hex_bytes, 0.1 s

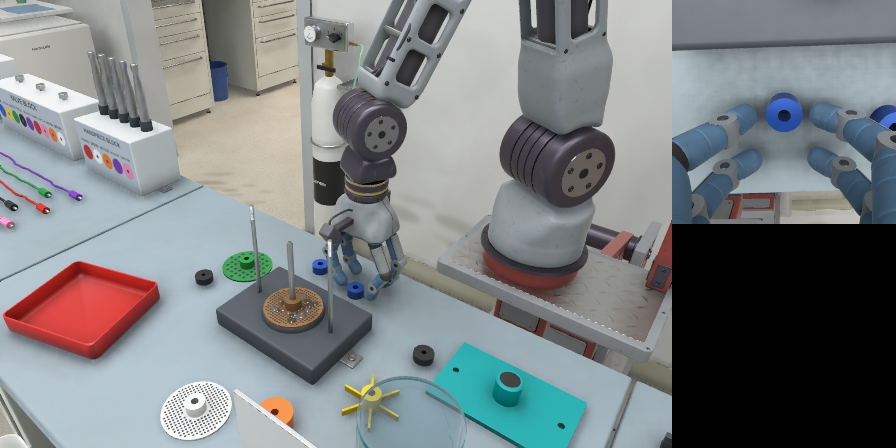R 42 490 622, 0 100 1, -78 -1 63, 36, tips 19 -26 147, 18 26 147, -18 25 147, -18 -25 146. Base. Camera 511, 0 53 85, 100 0 0

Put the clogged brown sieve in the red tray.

83581071F7E777F800B70800800800800800800800800800800800800800800800
